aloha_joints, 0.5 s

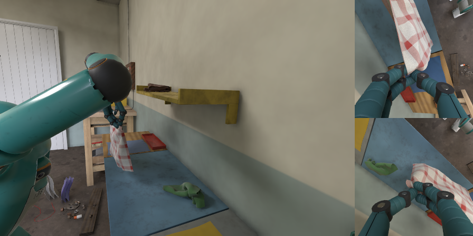R joints 145 51 -66 113 107 -102 -36, 412 -23 273, 32 -1 -95, -64 73 -22, 0, tips 0 -2 144, 12 7 149, -12 10 144. L joints 133 92 -56 125 -67 104 -138, 413 243 276, 31 -1 -95, -85 44 -28, 0, tips 0 2 145, 12 -8 148, -12 -3 146. Torso joints 339. Base. Camera 335 -725 427, 42 89 -18, 91 -42 4
[2.319, 1.613, -0.981, 2.182, -1.177, 1.807, -2.413, 0.00, 0.000, 0.002, 0.145, 0.012, -0.008, 0.148, -0.012, -0.003, 0.146, 2.538, 0.892, -1.151, 1.965, 1.867, -1.787, -0.636, 0.00, 0.000, -0.002, 0.144, 0.012, 0.007, 0.149, -0.012, 0.010, 0.144, 0.339, 0.000, 0.000, 0.000]

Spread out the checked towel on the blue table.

[2.319, 1.610, -0.983, 2.182, -1.180, 1.809, -2.410, 0.00, 0.000, -0.012, 0.138, 0.012, 0.006, 0.141, -0.012, 0.004, 0.142, 2.540, 0.890, -1.154, 1.961, 1.869, -1.788, -0.638, 0.00, 0.000, 0.007, 0.138, 0.012, -0.009, 0.141, -0.012, 0.009, 0.143, 0.340, 0.000, 0.000, 0.000]
